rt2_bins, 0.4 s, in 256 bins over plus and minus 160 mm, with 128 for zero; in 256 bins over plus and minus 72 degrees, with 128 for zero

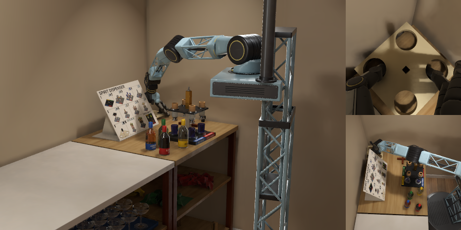R 784 -693 24, 22 -34 -91, -85 -53 -1, 100, tips 0 -56 176, 30 125 157, 0 68 178, -30 121 160. Base. Camera -310 2367 827, 28 -93 -24, -96 -29 1

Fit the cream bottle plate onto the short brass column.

0 128 128 128 128 128 128 130 128 154 125 128 119 135 128 91 122 128 118 137 128 128 128
